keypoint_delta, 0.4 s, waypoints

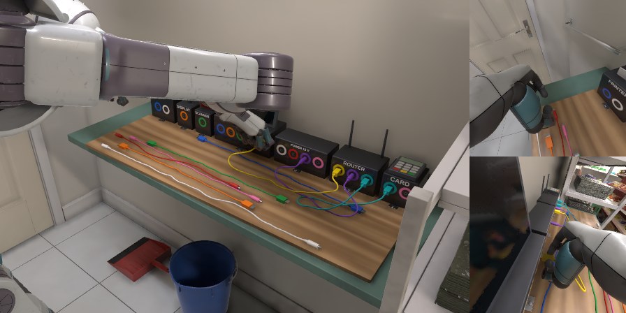R 72 675 1201, 23 95 23, 75 -3 -66, 2, tips 24 42 133, 27 73 135, 8 56 79. L -406 581 1346, 15 96 24, 83 2 -56, 11, tips 24 -36 133, 26 -81 135, 8 -54 93. Base. Camera 730, 0 51 86, 100 0 0

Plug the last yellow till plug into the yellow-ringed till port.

R507501510504499496497499502t504525487i505476485m500500500 L500500501497501502504501497t500499499i500500500m500500500 B500500500
